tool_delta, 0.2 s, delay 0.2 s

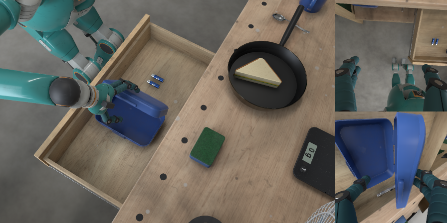R -95 840 406, 53 80 26, 42 -52 74, 88, tips 0 -53 146, 12 52 146, -12 53 146. L 124 622 865, 0 100 0, -50 0 -87, 126, tips 0 75 145, 12 -74 147, -12 -74 147. Camera 976, 4 91 41, 100 -4 0

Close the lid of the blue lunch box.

R505456518493499502500t500499500i500501500m500500500 L500500500
